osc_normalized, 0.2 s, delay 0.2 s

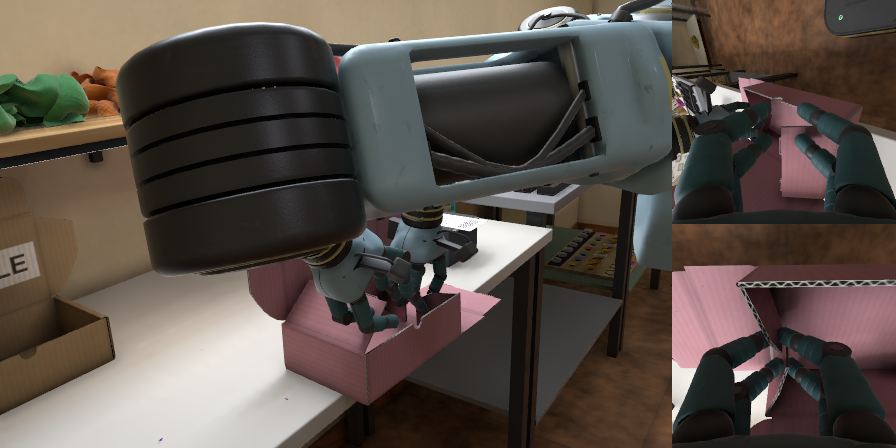R 440 -51 44, 14 -2 -99, 6 100 -1, 0, tips 18 -13 129, 19 0 128, -19 7 130, -19 -7 131. L 376 115 127, -4 -69 -73, 5 72 -69, 24, tips 18 20 131, 19 -20 131, -19 -20 131, -19 19 131. Base. Camera 8 653 428, 60 -74 -30, -79 -62 -5

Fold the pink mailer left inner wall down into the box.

[0.000, 0.000, 0.000, 0.000, 0.000, 0.000, 0.99, 0.000, 0.000, 0.000, 0.000, 0.000, 0.000, 0.000, 0.000, 0.000, 0.000, 0.000, 0.000, 0.004, 0.055, 0.026, 0.000, 0.000, 0.000, 0.57, 0.000, 0.000, 0.000, 0.000, 0.000, 0.000, 0.000, 0.000, 0.000, 0.000, 0.000, 0.000, 0.000, 0.000, 0.000]
